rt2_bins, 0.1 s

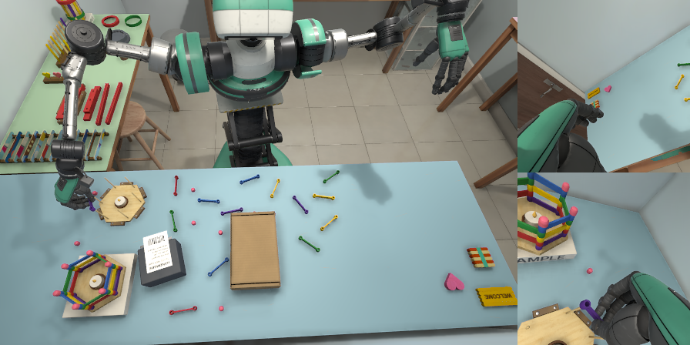R 413 -615 116, -7 12 -99, 53 -84 -14, 0, tips 17 37 125, 22 54 122, 4 50 123, -12 53 120, -28 66 109. L 359 458 400, 1 0 -100, -100 0 -1, 96, tips 15 12 123, 21 -106 124, 4 -106 125, -13 -107 122, -28 -104 102. Base. Camera 847 -149 912, -47 11 -88, 21 98 1

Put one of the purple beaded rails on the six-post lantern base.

0 127 128 128 127 130 129 255 128 128 128 128 128 128 128 128 128 128 128 128 128 128 128 128 128 128 128 128 128 0 128 128 128 128 128 128 128 128 128 128 128 128 128 128 128 128 128 128
